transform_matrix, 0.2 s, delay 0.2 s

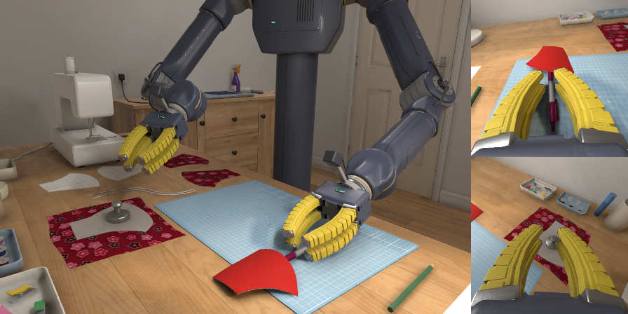R 743 -175 111, 89 -3 -45, -4 -100 0, 26. L 792 176 24, 84 -44 -31, -46 -89 0, 18. Camera 1312 264 311, -90 -35 -26, -36 93 0
right matrix: 0.454 -0.039 0.890 0.743 -0.020 -0.999 -0.033 -0.175 0.891 -0.003 -0.454 0.111; gripper: 0.026
left matrix: 0.272 -0.465 0.843 0.792 -0.144 -0.885 -0.442 0.176 0.951 -0.002 -0.308 0.024; gripper: 0.018

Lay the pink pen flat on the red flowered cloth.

right matrix: 0.454 -0.039 0.890 0.743 -0.020 -0.999 -0.033 -0.175 0.891 -0.002 -0.454 0.110; gripper: 0.025
left matrix: 0.281 -0.465 0.840 0.790 -0.143 -0.885 -0.442 0.176 0.949 0.004 -0.315 0.016; gripper: 0.012
